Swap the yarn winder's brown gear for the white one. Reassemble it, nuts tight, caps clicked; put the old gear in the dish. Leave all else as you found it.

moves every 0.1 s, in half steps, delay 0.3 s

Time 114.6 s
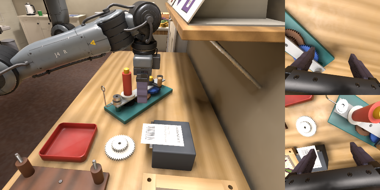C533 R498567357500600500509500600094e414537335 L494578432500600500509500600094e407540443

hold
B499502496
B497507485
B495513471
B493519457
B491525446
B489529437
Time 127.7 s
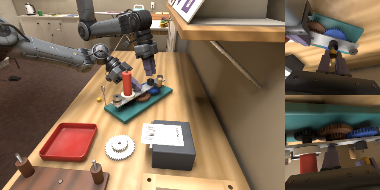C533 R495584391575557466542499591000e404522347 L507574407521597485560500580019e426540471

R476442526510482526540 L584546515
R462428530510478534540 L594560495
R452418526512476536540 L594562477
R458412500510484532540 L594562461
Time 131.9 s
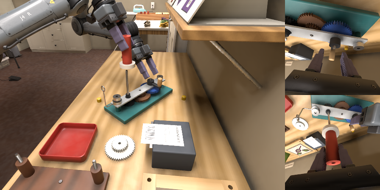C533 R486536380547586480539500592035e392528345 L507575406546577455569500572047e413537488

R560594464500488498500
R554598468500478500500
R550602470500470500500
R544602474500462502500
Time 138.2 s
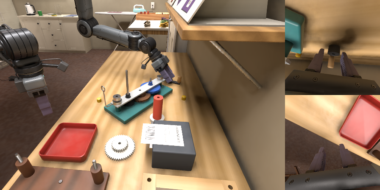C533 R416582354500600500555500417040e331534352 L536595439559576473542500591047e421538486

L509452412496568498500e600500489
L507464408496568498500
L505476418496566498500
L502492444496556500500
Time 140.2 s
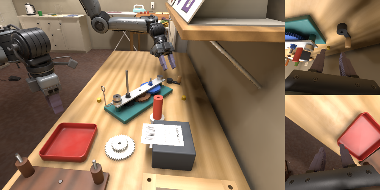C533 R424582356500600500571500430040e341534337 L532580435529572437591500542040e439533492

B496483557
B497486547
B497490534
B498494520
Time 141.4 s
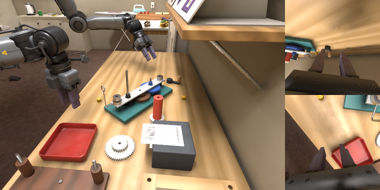C533 R434582362500600501589500454040e362534317 L512580471549572451571500570040e405533496

R587488563510566492500 L515504424504448506500
R606498541504568496500 L517510404504466510500
R616508507498564504500 L519508392508498518500
R608516479494560514500 L513510392512526526500
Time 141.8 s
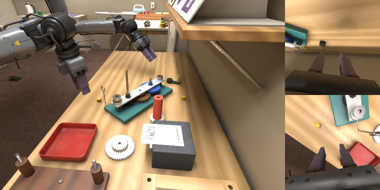C533 R445574375510599508564500423040e371536320 L513578463563573472541500591040e393539482

R580520467494550518500 L513506406514544528500e590486443
R546522470496538518500 L507504424516554526500e593478435
R518518482500522510500 L502502440518558524500
L502500454520560522500
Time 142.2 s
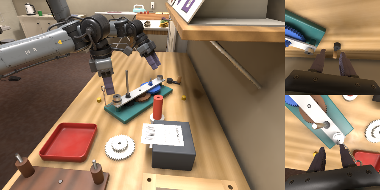C533 R469576375507600501521500402040e393537331 L517580440549584476545500589040e400539472

R498500500500500500500 L502500462520560518500
L502500466522558516500
R500500500 L500500474524558514500
L500502480524560510500
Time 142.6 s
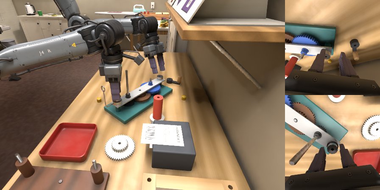C533 R473579372500600501507501400040e399536335 L517581427522594473579499561040e420533460

L500504486524558506500
L502504490526556504500
L502506496522548502500
L500506500516536500500
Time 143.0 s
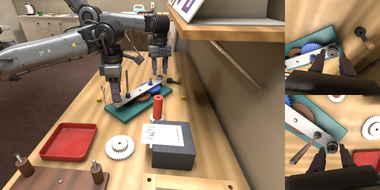C533 R473579372500600500507500400040e399536335 L518581422503599485598499519040e436523456

L498504500508518500500
hold
L502500500500500500500
hold
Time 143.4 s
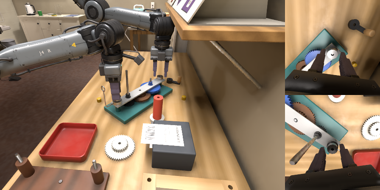C533 R473579372500600500507500400040e399536335 L518582421500600499599500489040e445516457

hold
R498516500 L500516500
R498530500498500500460 L500528502500500498460
R498524500 L498522504
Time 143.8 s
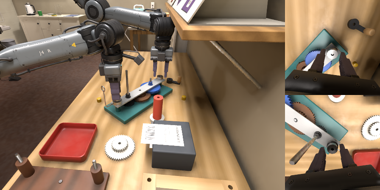C533 R473579372500600500507500400040e399536335 L518582421500600500599500486040e445516457

hold
hold
hold
hold
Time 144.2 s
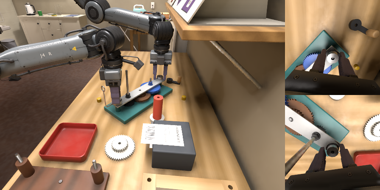C533 R473584372500600500507500400040e397537337 L518587421501600500599499487030e445516458

R500500500500494500490 L500498498500494500490
R500500500500462500490 L500498498500462500490
R500500500500428500490 L500498496500428500490
R500500500500414500500 L500498496498414500500
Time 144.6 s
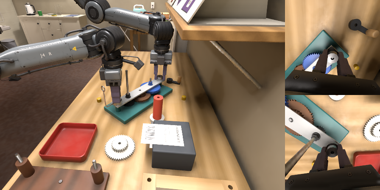C533 R473583372500600499508499400029e397537337 L518587421501600500599499487029e445516458

R500500500500410500500 L500498496498410500500
R500500500500410500500 L500498498498410500500
R498500500500412500500 L502498498498410500500
R498500502500412502500 L502498498498410500500
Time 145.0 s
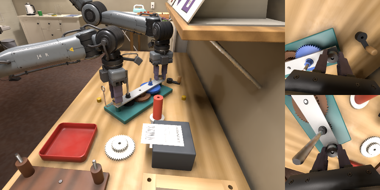C533 R473583372500600499558499418029e394538339 L518587421500600500592499538029e441519457

R498500502500412502500 L502498498498408500500
R498500502500412502500 L502498498500408500500
R498500502500418502510 L502498498500416500510
R498500502500452502508 L502498498500452498509
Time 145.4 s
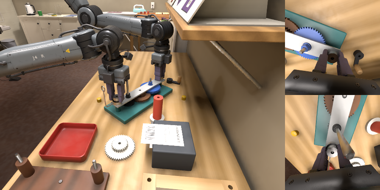C533 R473583372500600499596500473029e391539341 L518587421500600500547500588029e436523454

R498500502500496500500 L502498500500496498500
R498500502500550500500 L502498500498548500500
R498500502502592502500 L502498500500590500500
R500500500502608500500 L502500502500606500500
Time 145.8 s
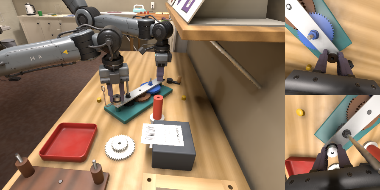C533 R473583372501600499598500519029e388539344 L518586421500600501503499600028e434524453

R500500500500610500500 L500502500500608500500
R500500498498608500500 L498500500500608500500
R500500500500608500500 L500500500500608500500
R500500500500608500500 L502500500500608500500
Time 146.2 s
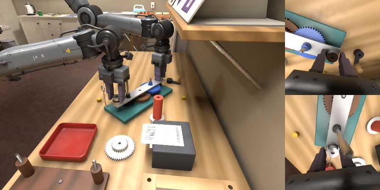C533 R473583372500600500588500453037e391539342 L518586421500600500564500577038e436523454

R500500500500600500483 L500500500500600502483
R500498500500558500500 L500500500500558502500
R498500500500514500500 L500500502500512500500
R500502500500494500500 L498500500500492500500
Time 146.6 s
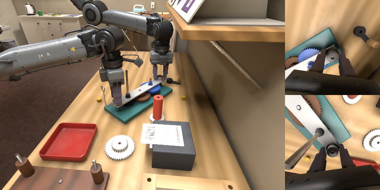C533 R473583372500600500525500403037e396537338 L518586421501600500600499504038e442519457

R500500500500484500500 L500500498500482500500
R502500500500448500500 L500500498500448500500
R502500500500410500500 L500500500500412500500
R502500500500394500500 L500500500500396500491
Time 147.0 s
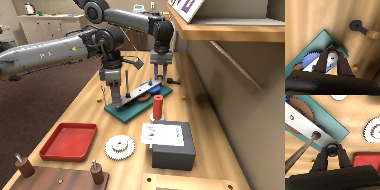C533 R472583372500600500513500401029e397537337 L518586421500600500600500492028e444517458

R500500502500394500500 L500500500500392500500
R500500502500394500500 L500500500500392500500
R500500502500392500500 L500500500500390500500
R500500502500392500500 L500500500500390500500
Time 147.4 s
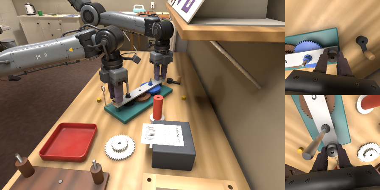C533 R473583372500600500571500430029e394538339 L518586421500600500584500554027e440520456

R498500504500402500510 L500500500500400500510
R498500504500442500508 L500500500500440500500
R498500504500492500500 L500500500500492500500
R496500504500548500500 L500500500500548500500
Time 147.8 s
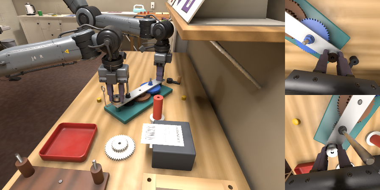C533 R473583372500600500600500503029e390539342 L518586421500600500519500598027e435524453

R498500502500592500500 L500500500500588500500
R500498498500608500500 L500500500500606500500
R500500500500608500500 L500500500500608500500
R500500500500608500500e516496490 L500500500500608500500e528480514
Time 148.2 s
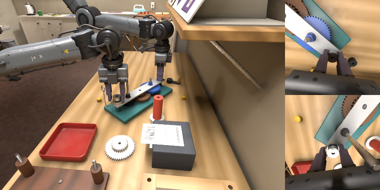C533 R473583372500600500600500494037e389539343 L518586421500600500528500596027e434524453

R500500500500610500500 L500498500500608500500
R500500500500610500500 L500500500500608500500
R500500500500600500483 L500500500500600500483
R500500500500558500500 L500500502500558500500
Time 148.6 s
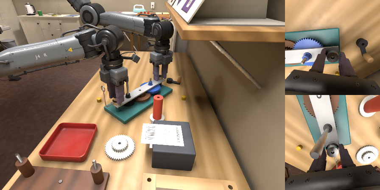C533 R473583372500600500562500421037e393538340 L518586421500600500590500544037e439521455

R500500500500514500500 L500500502500512502500
R498500500500492500500 L498502498500494502500
R500500500500482500500 L500498498500484500500
R500500500500448500500 L500498500500448500500
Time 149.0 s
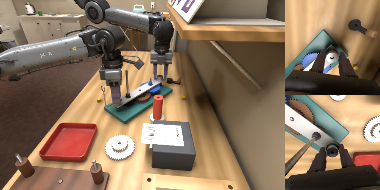C533 R473583372500600500509500400037e397537337 L518586421501600500599499488037e445516458

R500500500500412500500 L500500500500412500500
R500500500500396500500 L500502500500396498500
R500500500500394500500 L500502500500392498500
R500500502500394500500 L500502500500392500500
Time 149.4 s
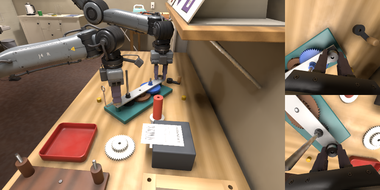C533 R473583372500600500538500407029e396537338 L518586421500600500599500517028e443517457

R500500502500394500500 L500502500500392500491
R498500502500392500500 L500502500500392500500
R498500502500400500500 L500502500500400500500
R498500502500438500500 L500502500500438500500
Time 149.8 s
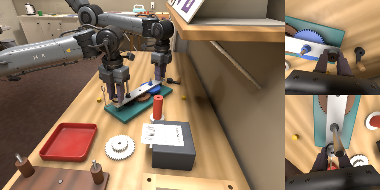C533 R473583372500600500593500464029e391538341 L518586421500600500555500583027e437522454

L500502500500478500500
hold
hold
R498500502500504500510 L500502500500504500510
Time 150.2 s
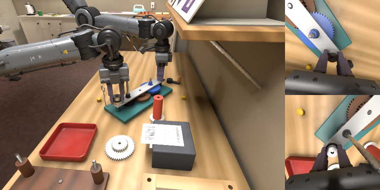C533 R473583372500600499598500520029e388539344 L518586421500600500502500600027e434524453

R498500502500516500508 L500502500500514500500
R498500502502554500500 L500502500500552500500
R498500502502592500500 L500502500500592500500
R502500500500608500500 L502500500500606498500
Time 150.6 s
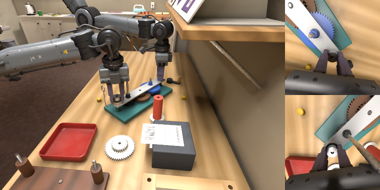C533 R473583372500600499598500521029e388539344 L518586421500600500501500600027e434524453

R502500498500608500500 L502498500500608500500
R500500498500608500500 L498500500500610500500
R500500500500610500500 L500500500500608500500
R500500502500610500500 L500500500500608500500
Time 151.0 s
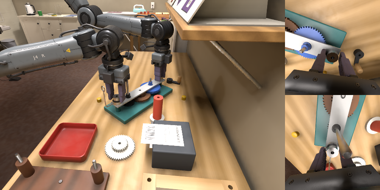C533 R473583372500600500588500453037e391539341 L518586421501600500564499577037e436523454

R500500500500600500483 L502498500500600502483
R500498500500558500500 L500500500500558502500
R500500498500514502500 L500500500500512500500
R500500498500494502500 L498502500500494500500
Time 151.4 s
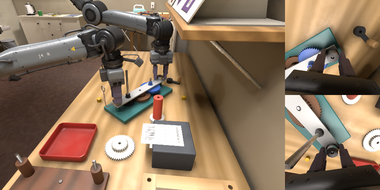C533 R473583372501600500525500403031e396537338 L518586421501600500600499504037e442519457

R500500498500482500500 L500500500500484500500
R500500498500448500500 L500500500500448500500
R500500498500412500500 L500500500500410500500
R500500498500394500500 L500500500500396500491
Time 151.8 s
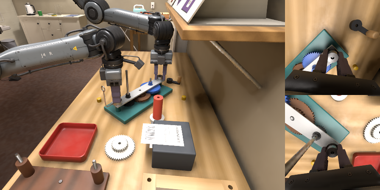C533 R473583372500600500513500401029e398537337 L518586421500600500600500492027e444517458

R500500500500392500500 L500500500500392500500
R500500500500392500500 L500500500500392500500
R500500500500392500500 L500500500500392500500
R500500500500392500500 L500500500500394500500
